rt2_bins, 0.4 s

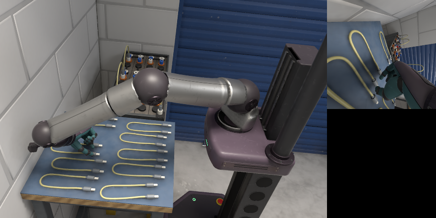R 570 65 30, -54 -6 -84, 10 -99 0, 11, tips 15 28 124, 15 65 125, 6 44 74, -10 40 66, -21 39 60. Base. Camera 331 764 792, -1 -79 -61, -99 -5 9

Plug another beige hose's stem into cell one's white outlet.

0 128 128 119 128 128 128 224 128 128 128 128 128 128 128 128 128 128 128 128 128 128 128 128 128 128
